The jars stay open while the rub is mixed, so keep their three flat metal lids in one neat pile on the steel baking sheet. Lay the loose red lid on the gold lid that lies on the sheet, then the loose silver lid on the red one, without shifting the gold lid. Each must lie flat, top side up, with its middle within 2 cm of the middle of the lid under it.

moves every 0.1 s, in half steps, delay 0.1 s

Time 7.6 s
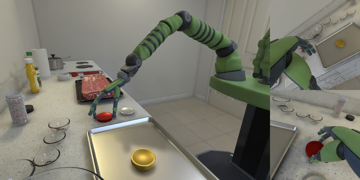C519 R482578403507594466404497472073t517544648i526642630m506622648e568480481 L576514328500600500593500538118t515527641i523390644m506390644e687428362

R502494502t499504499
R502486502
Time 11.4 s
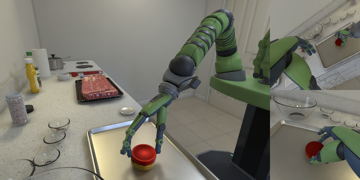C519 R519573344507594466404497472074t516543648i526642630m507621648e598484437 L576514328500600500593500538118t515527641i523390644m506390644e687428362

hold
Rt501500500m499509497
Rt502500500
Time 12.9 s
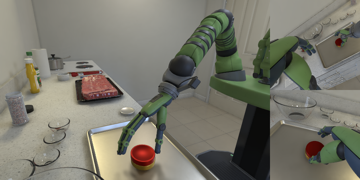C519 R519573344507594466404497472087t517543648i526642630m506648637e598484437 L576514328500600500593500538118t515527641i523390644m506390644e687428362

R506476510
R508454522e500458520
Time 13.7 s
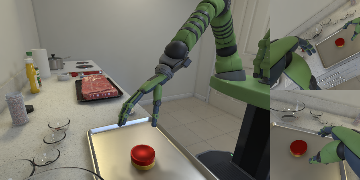C519 R517562367507594466404497473087t517543648i526642630m506648637e596463452 L576514328500600500593500538118t515527641i523390644m506390644e687428362

R480496632
R480496634
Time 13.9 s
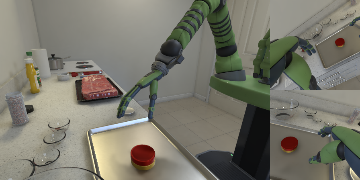C519 R516562378507594466404497472087t517543648i526642630m506648637e594458459 L576514328500600500593500538118t515527641i523390644m506390644e687428362

R480496634
R480494634
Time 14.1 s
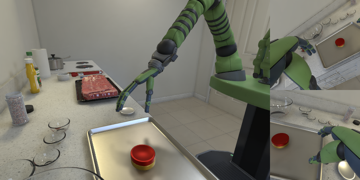C519 R514562389506594466404497473087t517543648i526642630m506648637e592454467 L576514328500600500593500538118t515527641i523390644m506390644e687428362

R480496632
R478496632
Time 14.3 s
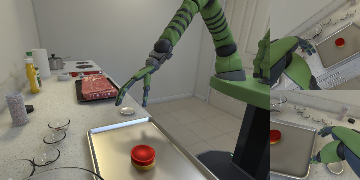C519 R512562400506594466404497472087t517543648i526642630m506648637e590451476 L576514328500600500593500538118t515527641i523390644m506390644e687428362

R480496632
R478494630
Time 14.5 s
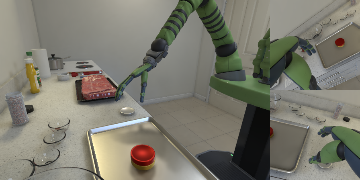C519 R510562411507594466404497472087t517543648i526642630m506648637e587450485 L576514328500600500593500538118t515527641i523390644m506390644e687428362

R480494620
R484496600
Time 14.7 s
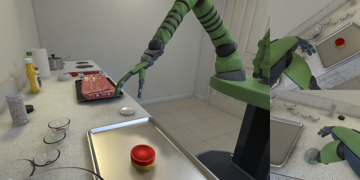C519 R508561422507594466404497472087t517543648i526642630m506648637e586448494 L576514328500600500593500538118t515527641i523390644m506390644e687428362

R491498564
R498498532
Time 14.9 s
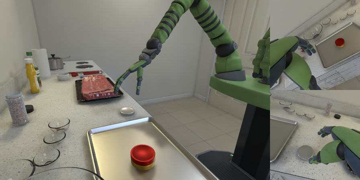C519 R507561429507594466404497472087t517543648i526642630m506648637e584448500 L576514328500600500593500538118t515527641i523390644m506390644e687428362

hold
hold
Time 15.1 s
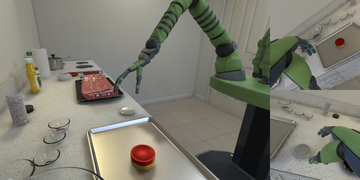C519 R507561430507594466404497472087t517543648i526642630m506648637e584448502 L576514328500600500593500538118t515527641i523390644m506390644e687428362

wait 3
R502500498
hold
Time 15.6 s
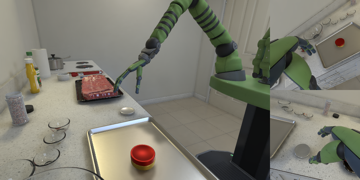C519 R507561430507594466404497472087t517543648i526642630m506648637e584448502 L576514328500600500593500538118t515527641i523390644m506390644e687428362

hold
R502498500
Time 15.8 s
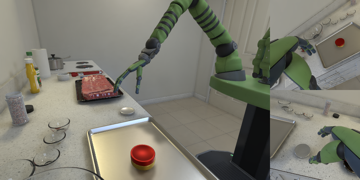C519 R507561430507594466404497472087t517543648i526642630m506648637e584448501 L576514328500600500593500538118t515527641i523390644m506390644e687428362

hold
hold
R504510476
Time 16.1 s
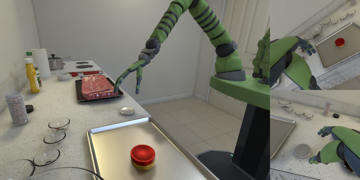C519 R507561429507594466404497472087t517543648i526642630m506648637e584448501 L576514328500600500593500538118t515527641i523390644m506390644e687428362

R509524452
R511548432
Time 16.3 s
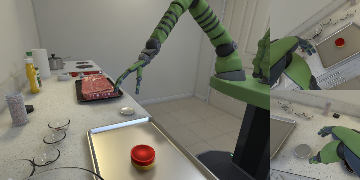C519 R507563426507594466404497472087t517543648i526642630m506648637e584449498 L576514328500600500593500538118t515527641i523390644m506390644e687428362

R509564434
R507568452500500500500
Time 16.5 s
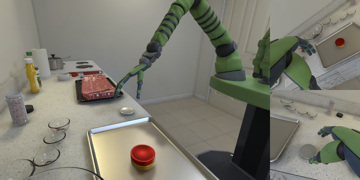C519 R508568420507594466404498472087t517543648i526642630m506648637e583452491 L576514328500600500593500538118t515527641i523390644m506390644e687428362

R506562472
R502544490
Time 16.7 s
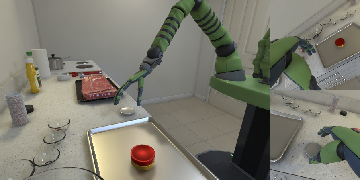C519 R508574417508594467404498472087t517543648i526642630m506648637e581456486 L576514328500600500593500538118t515527641i523390644m506390644e687428362

R502530498
R502516500
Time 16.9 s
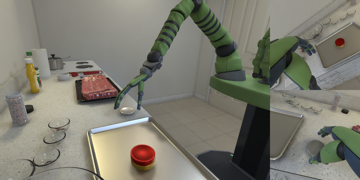C519 R508577416508594466404498472087t517543648i526642630m506648637e580457484 L576514328500600500593500538118t515527641i523390644m506390644e687428362

hold
hold
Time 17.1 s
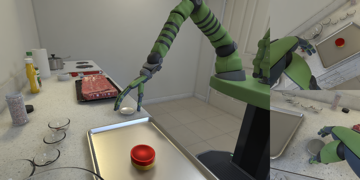C519 R508578416507594466404498472087t517543648i526642630m506648637e580458484 L576514328500600500593500538118t515527641i523390644m506390644e687428362

R502500502t505499500m500492504
Rm501492504
Rt505499500m501492504
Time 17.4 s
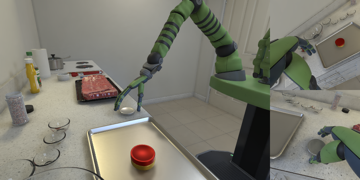C519 R508578416507594466404498472084t520543648i526642630m506642640e580458484 L576514328500600500593500538118t515527641i523390644m506390644e687428362

Rt503499500m501492503
Rt497500500m500492503
